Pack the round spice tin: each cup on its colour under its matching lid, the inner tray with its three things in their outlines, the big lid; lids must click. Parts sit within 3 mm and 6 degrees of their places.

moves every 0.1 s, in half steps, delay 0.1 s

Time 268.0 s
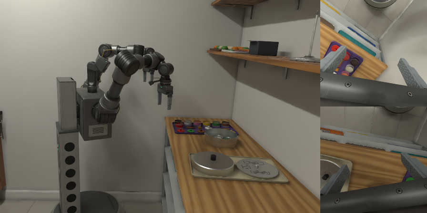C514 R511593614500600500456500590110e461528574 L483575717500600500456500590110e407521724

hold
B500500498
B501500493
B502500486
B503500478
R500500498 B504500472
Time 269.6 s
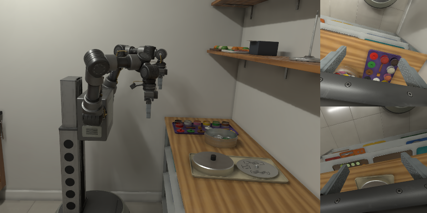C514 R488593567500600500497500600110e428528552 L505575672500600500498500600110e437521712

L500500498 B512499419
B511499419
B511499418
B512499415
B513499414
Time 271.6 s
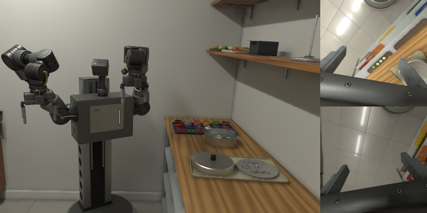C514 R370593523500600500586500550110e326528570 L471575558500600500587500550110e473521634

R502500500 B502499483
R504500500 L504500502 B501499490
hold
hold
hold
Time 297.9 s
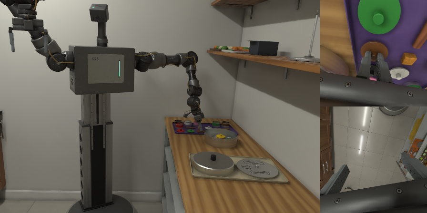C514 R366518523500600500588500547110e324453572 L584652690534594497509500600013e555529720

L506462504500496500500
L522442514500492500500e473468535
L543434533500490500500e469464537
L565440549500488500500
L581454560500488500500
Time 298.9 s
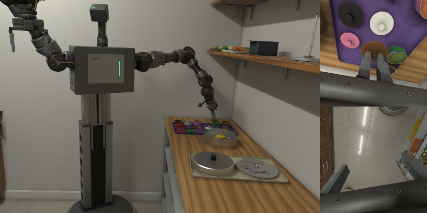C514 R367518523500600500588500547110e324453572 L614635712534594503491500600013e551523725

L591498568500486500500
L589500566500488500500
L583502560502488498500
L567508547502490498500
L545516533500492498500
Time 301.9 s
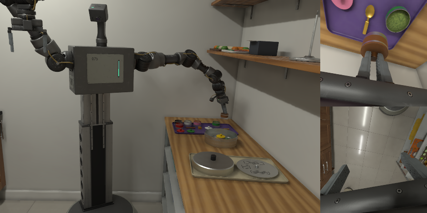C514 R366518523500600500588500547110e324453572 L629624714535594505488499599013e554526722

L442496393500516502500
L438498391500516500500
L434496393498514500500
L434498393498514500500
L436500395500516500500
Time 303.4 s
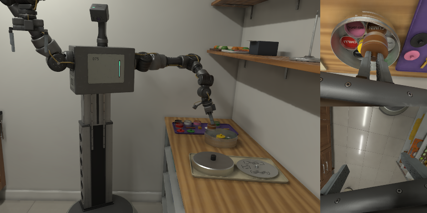C514 R367518523500600500588500547110e324453572 L595627654534594494519499598013e560533712

hold
hold
hold
L502528500
L502556502
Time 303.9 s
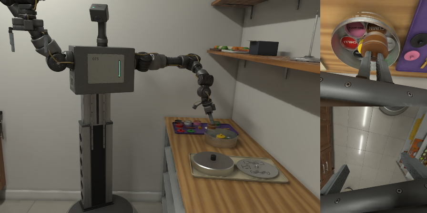C514 R367518523500600500588500547110e324453572 L595628654534594494519500598013e560533712

L502572500
L500568500
L500556500
L498540502
L498522500
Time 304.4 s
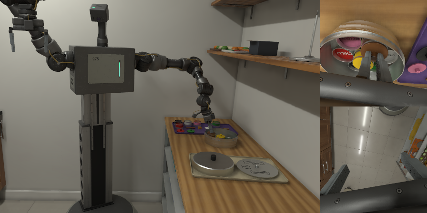C514 R367518523500600500588500547110e324453572 L595644654534594494519499598013e563539707

hold
L500502500500500502500
hold
hold
hold
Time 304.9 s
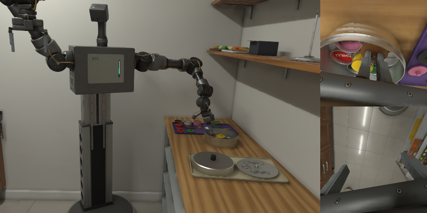C514 R366518523500600500588500547110e324453572 L595645655534594494518500598013e563540706

L500504500500500500517
hold
hold
hold
L500488496500504502500
L500462494500510502500
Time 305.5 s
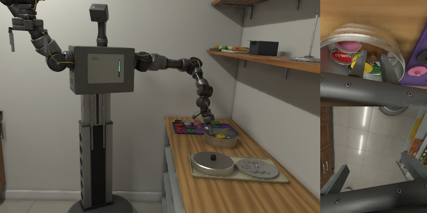C514 R366518523500600500588500547110e324453572 L595645655534594494519500598030e562539707

L494432482500520504500
L483414464502530504500
L471414439502536506500
L464426421502540506500
L460440407502540506500
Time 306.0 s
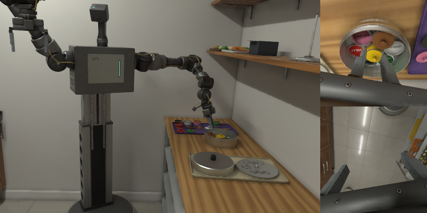C514 R366518524500600500588500547110e324453572 L591628646529595488540500592030e562535708

L456454401504540506500
L452464401504540506500e526524427
L448470401504540504500e524522419
L444472399504540504500e524516413
L440480401506540504500e522508404
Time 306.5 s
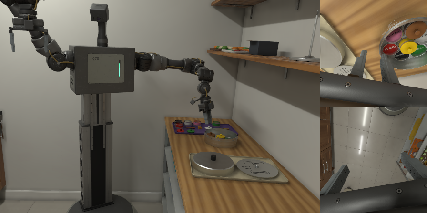C514 R367518523500600500588500547110e324453572 L579617622519597482569500573030e568541691

L438482403506540504500e518494400
L434484405506540504500e512484394
L430488408506538504500e508472398
L422492412504540504500e502466394
Re500502502 L416492418504540502500e496458394
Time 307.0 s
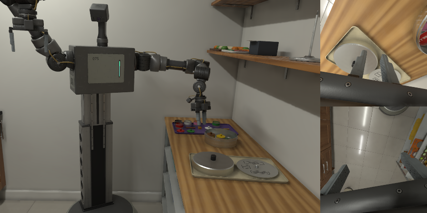C514 R367518523500600500588500547110e324453572 L563614598509598482589500546030e570536666

Re500500500 L410494424506540502500e488452394
L406496430506540502500e482450394
L401498438506540502500e476462397
L397498448506540502500e472478403
L393500456506540502500
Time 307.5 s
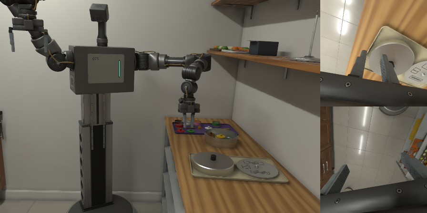C514 R367518523500600500588500547110e324453572 L543613582503599484599500516030e567527644

L387500465506540500500e460484403
L385500473506540500500e452472405
L384498479506540500500e446476407
L386500487506540500500e446488415
L382498493506540500500
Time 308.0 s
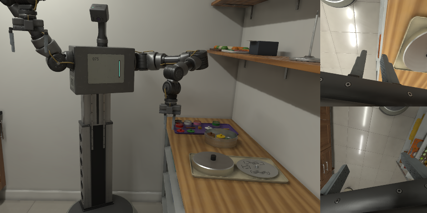C514 R366518523500600500588500547110e324453572 L513613573498599490598500479030e554522617

L382500499506540498500
L382500501506540498500
L382500505504540498500e418492418
L382500507504540498500e402472420
L384500509504540496500e396470424
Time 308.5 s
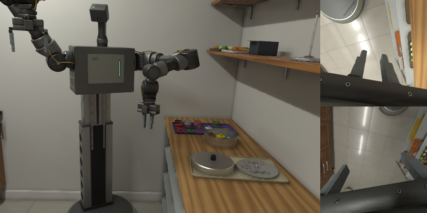C514 R367518523500600500588500547110e324453572 L486613573497600495587500450030e539521600

L390506512506538496500e395488432
L400512514504534498500e405506444
L418520510504530498500
L446528507502522498500
L472526503502514500500
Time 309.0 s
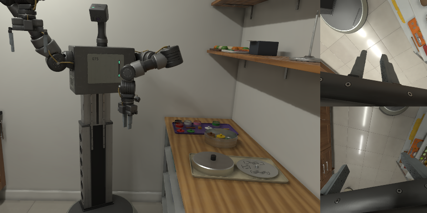C514 R366518523500600500588500547110e324453572 L461615576500600499567500426030e515519584

L490516502500506500500
hold
hold
hold
hold
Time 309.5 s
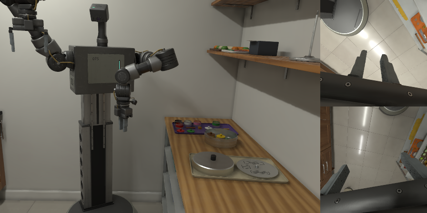C514 R367518523500600500588500547110e324453572 L457618576500600500563500422030e511522581

B506500500
B515500500
B526500501
B536500501
B546500501
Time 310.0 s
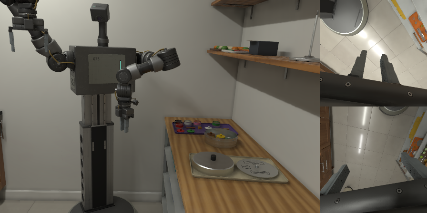C514 R371518515500600500588500547110e329453562 L462618568500600499563499422030e516522572

B554500502
B560500502
B563500502
B566500502
B568500502
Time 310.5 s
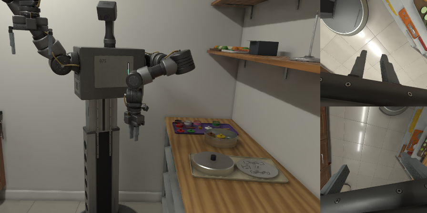C514 R388518486500600500588500548110e345453533 L478618539500600500563500422030e532522544

B565500502
B563500502
B557500501
B551500501
B543500501
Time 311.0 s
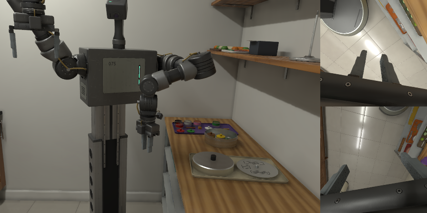C514 R404518456500600500588500548110e361453504 L494619510500600500564500423030e548522516

B533500501
B523500501
B513500501
B504500502
B499500509
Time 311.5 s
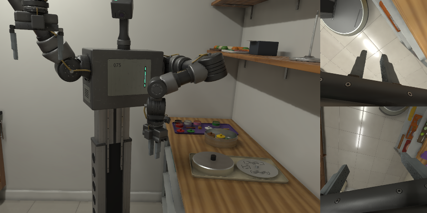C514 R411518446500600500587500549110e367453494 L500619501500600500564500423030e553522507

B499500520
B500500532
R508500496 B500500542
L506502498 B500500551
R506500500 B500500559
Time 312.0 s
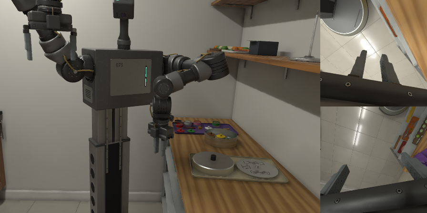C514 R427518442500600500580500560110e378453484 L509618508500600500573500432030e561522521

B500500566
L500498504 B500500572
B500500576
B500500579
R504500500 B500500579
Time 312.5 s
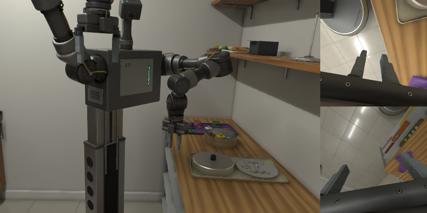C514 R465518441500600500561500579110e406453468 L526618527500600500589500454030e573522553

B500500579
B500500576
B500500573
B500500568
B500500561
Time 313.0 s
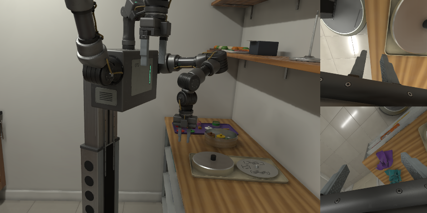C514 R503518451500600500537500593110e439453460 L537618550500600500598500481030e575522588

R498500498 B500500553
B500500544
R496500498 B500500535
B500500524
R496500498 L498500498 B500500514
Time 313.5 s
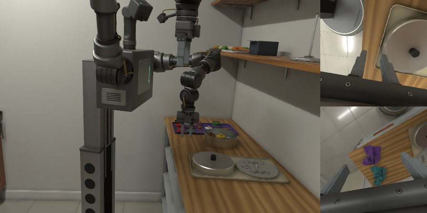C514 R522518460500600500522500598110e457453460 L541618563500600500600500496030e572522607

R496500498 L498500496
hold
hold
hold
hold
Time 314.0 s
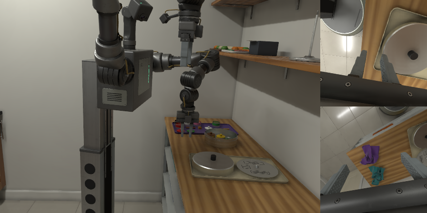C514 R522518460500600500521500598110e458453459 L540618563500600500600500497030e571522608

hold
L508480512500496500500
L519464526498494500500
L539464555498488500500
L556478579496484500500
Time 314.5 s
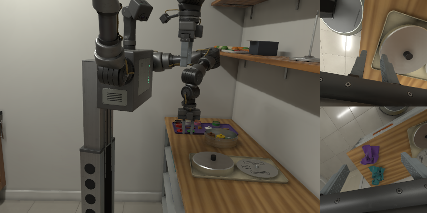C514 R522518460500600500521500598110e458453459 L543614567500600499600500500030e572519611

L566490595496482500500
L566498599496484500500
L562502599496484500500e501498630
L558502599496482500500
L552500601496482500500
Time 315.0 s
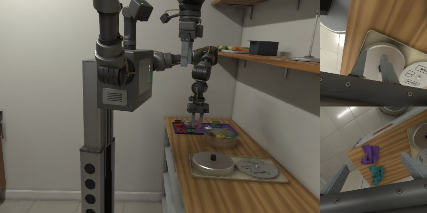C514 R522518461500600500521500598110e458454460 L560612592501600495599500516030e575517648

L548500607498482500500
L540504611498482498500
L533506615498482498500e457506625
L521508615496482498500e447508625
L513510614496482498500e439512621
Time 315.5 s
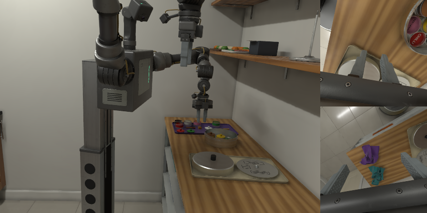C514 R522518461500600500521500598110e458454460 L569613619502600493595500531030e566520680

L499512614496482498500
L491516614498484498500
L479518614498484500500
L474522611498482500500
L466526607496482498500
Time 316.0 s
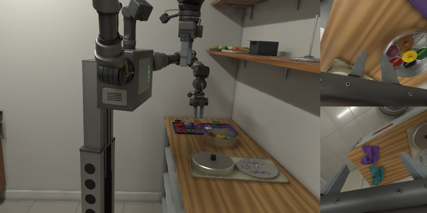C514 R522518460500600500521500598110e458453459 L567617648504599490590500545030e546526708

L460530605496482498500
L456534601498482498500
L452538597498482498500
L452546591498484498500
L452556589498482498500
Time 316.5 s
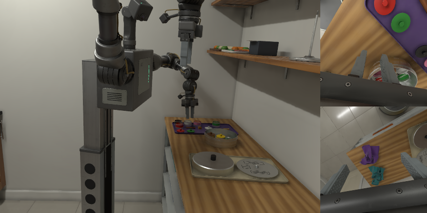C514 R522518461500600500521500598110e458453459 L556626672508599488582500557030e517534726

L456570579498482498500
L461580567496482498500
L471586547498484496500
L481584532498486496500
L492570516
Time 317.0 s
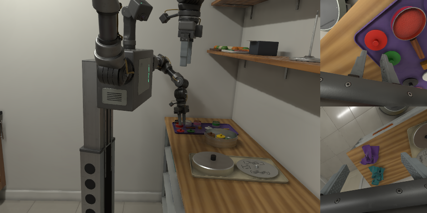C514 R522518461500600500521500598110e458453459 L547644687511599488574500568030e504538730

L498552506
L500528500500498500500
hold
hold
hold
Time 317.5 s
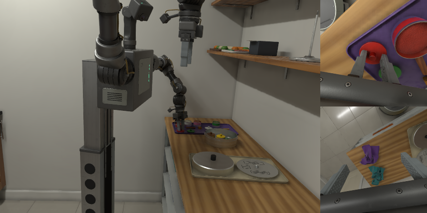C514 R522518460500600500521500598110e458453459 L547653688512599488572500570030e509539729

hold
L500500498500500500470
hold
L500500500
hold
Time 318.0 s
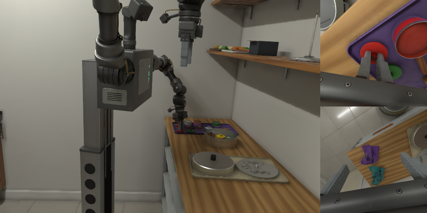C514 R522518460500600500521500598110e458453459 L547653688512598488572500570013e509539729

L500496500
L500478500
L500454502
L500430510
L498416522
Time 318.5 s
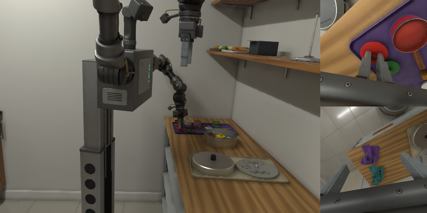C514 R522518461500600500521500598110e458453459 L547645689512598488572500570013e503538730

L497424548
L496446570
L496478576
L498504570
L499524548
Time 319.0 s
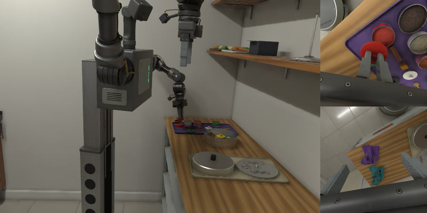C514 R522518461500600500521500598110e458453459 L546634703512598487572500570013e488536732

L499530526
L500522508
hold
hold
hold
hold
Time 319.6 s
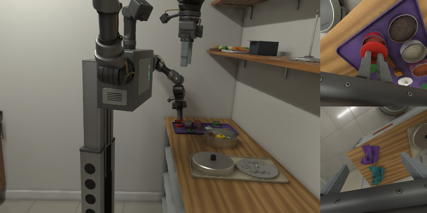C514 R522518460500600500521500598110e458453459 L546639707512599488572500570013e489536732

L500516498
L500530496
L498534498
L500530500
L500534500
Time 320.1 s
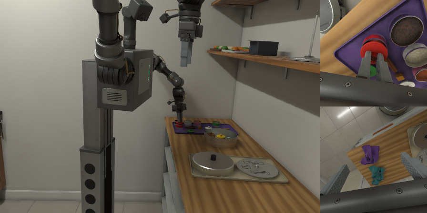C514 R522518460500600500521500598110e458453459 L546645706512599488572500570013e493537732

L500536498
L500534500
hold
hold
hold
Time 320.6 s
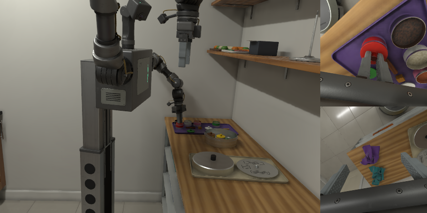C514 R521518459500600500521500598110e458453459 L546645706513598488571499570013e494537732

hold
L500504500
L502476496
L516440482
L531410465
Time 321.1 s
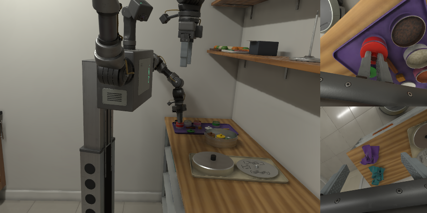C514 R523518461500600500521500598110e458453459 L547641705512598487572500570013e492536732

L545412441
L558432423
L572456414
L578472414
L578484414
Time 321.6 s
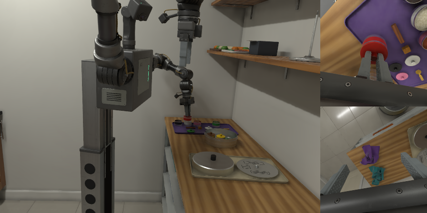C514 R522518460500600500521500598110e458453459 L562626687512599488572500570013e508535729

L574488412
L574490406
L574492406e607496446
L574496408e603496438
L578498410e600492432
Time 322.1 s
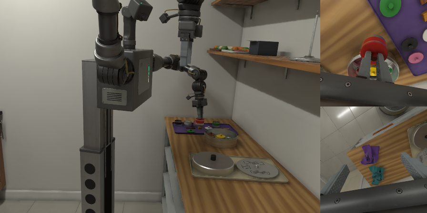C514 R522518460500600500521500598110e458453459 L578624667512599488572500570013e530535720

L576500410
L576500410
L576498408
L574498408
L568502415
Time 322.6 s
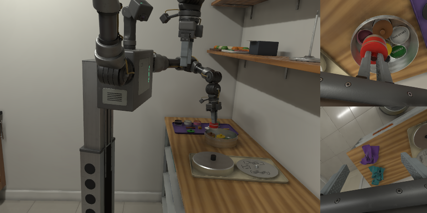C514 R522518460500600500521500598110e458453459 L599624643512599487572500570013e556535697

L562506425
L545516445
L529522467
L512518486
L504508496
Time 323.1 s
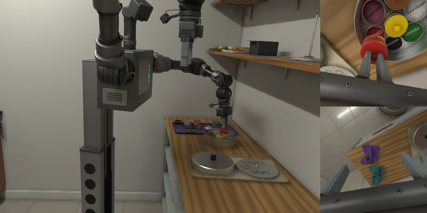C514 R522518460500600500521500598110e458453459 L609628630512599488572500570013e565538683

hold
hold
hold
L500528500
L502556500e504526488
L500574500e504536484
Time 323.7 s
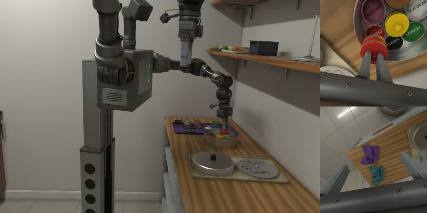C514 R522518460500600500521500598110e458453459 L609631630512599487572500570013e566541682

L502568500e504536484
L500556502
L500540500
L500520500
hold
